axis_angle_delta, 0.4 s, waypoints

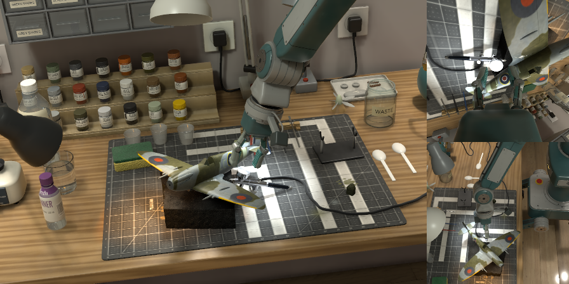R 406 429 87, -5 34 -94, -24 91 35, 36. Camera -663 518 791, 85 -3 -52, -7 -99 -7

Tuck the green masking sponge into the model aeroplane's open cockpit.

position: 0.0 -3.9 3.5; rotation: -0.32 0.15 -0.94 8.2; gripper: 3.1
